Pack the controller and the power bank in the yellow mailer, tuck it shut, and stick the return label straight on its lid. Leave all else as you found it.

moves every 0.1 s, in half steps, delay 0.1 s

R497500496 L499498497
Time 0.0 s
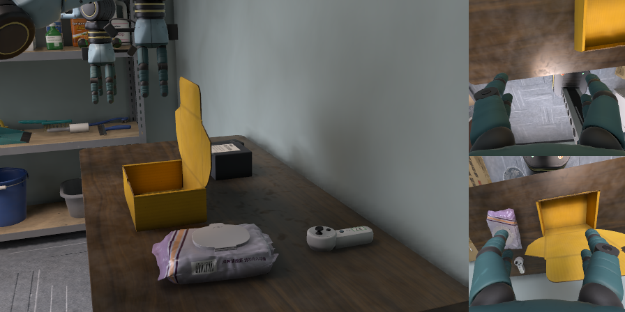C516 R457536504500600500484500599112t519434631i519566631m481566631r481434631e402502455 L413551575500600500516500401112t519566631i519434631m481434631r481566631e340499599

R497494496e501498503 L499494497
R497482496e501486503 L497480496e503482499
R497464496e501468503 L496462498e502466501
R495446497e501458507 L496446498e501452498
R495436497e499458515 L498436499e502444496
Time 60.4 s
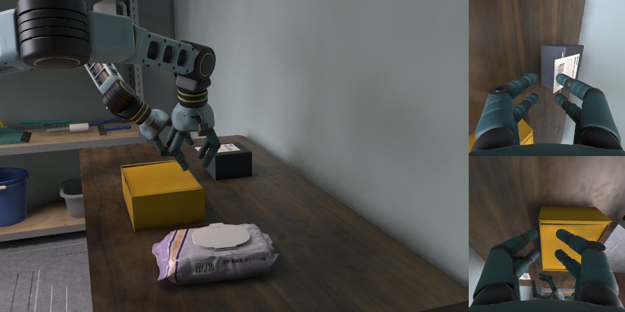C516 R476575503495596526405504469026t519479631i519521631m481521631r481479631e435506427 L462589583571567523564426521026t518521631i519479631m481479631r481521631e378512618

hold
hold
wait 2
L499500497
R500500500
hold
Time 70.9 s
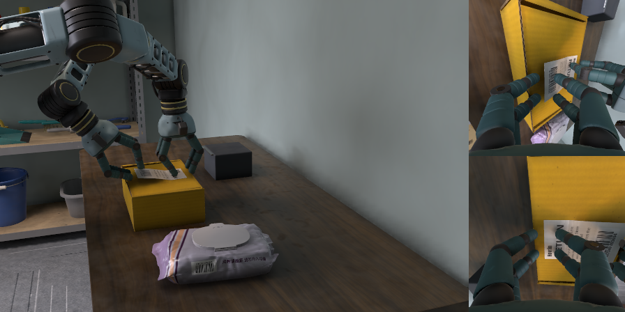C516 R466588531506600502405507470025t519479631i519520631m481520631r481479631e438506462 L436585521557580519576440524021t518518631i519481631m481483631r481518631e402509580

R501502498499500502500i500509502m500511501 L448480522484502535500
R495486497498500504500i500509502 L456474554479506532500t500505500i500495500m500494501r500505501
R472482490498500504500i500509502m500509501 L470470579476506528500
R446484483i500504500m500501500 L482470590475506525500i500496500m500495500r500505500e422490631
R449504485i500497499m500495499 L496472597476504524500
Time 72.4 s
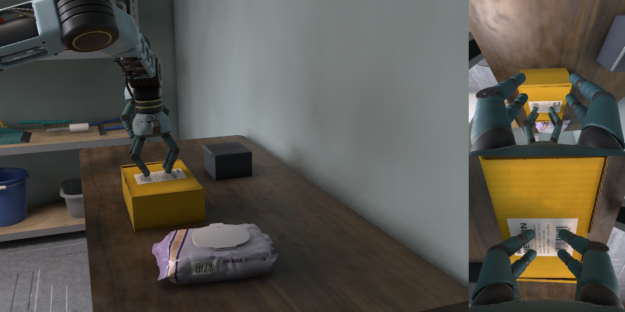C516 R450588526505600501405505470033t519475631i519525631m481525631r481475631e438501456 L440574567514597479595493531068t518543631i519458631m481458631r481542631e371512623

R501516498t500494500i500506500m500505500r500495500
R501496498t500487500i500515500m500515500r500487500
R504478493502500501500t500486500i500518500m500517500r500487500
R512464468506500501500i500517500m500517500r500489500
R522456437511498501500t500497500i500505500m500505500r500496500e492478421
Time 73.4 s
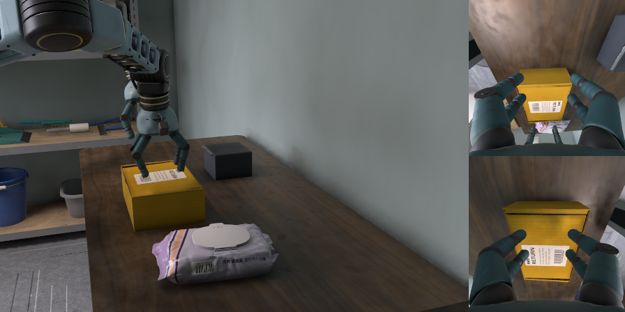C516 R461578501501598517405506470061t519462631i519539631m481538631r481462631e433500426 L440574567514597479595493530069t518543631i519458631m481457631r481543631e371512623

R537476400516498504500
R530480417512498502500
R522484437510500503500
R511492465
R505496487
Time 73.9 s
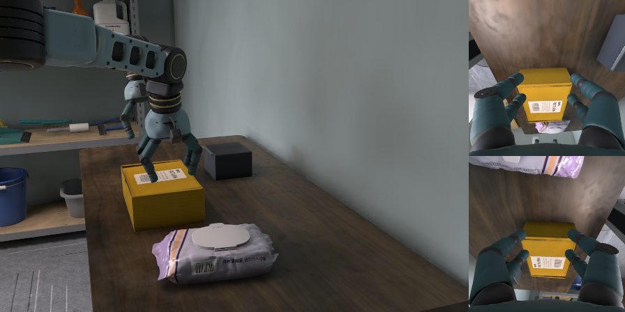C516 R466574486499597526405507470061t519462631i519538631m481538631r481462631e424505410 L440574567514597479595493530069t518543631i519458631m481457631r481543631e371512623

hold
hold
hold
hold
hold
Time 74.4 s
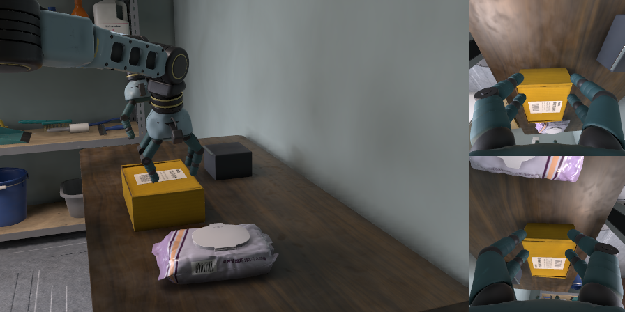C516 R466574486499597525405507470061t519462631i519538631m481538631r481462631e424505410 L440574567514597479595493530069t518543631i519458631m481457631r481543631e371512623

hold
L498500499
hold
hold
hold
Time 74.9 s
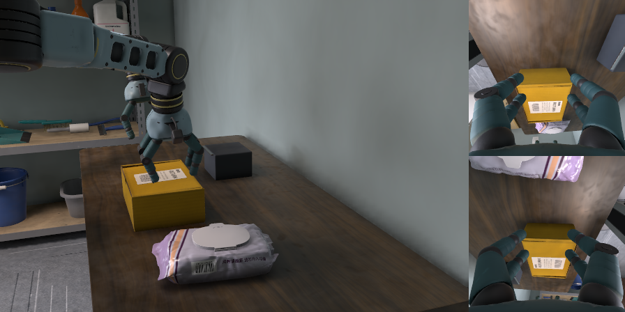C516 R466574486499597525405507470061t519462631i519538631m481538631r481462631e424505410 L440574567514597479595493530069t518543631i519458631m481457631r481543631e371512623

done
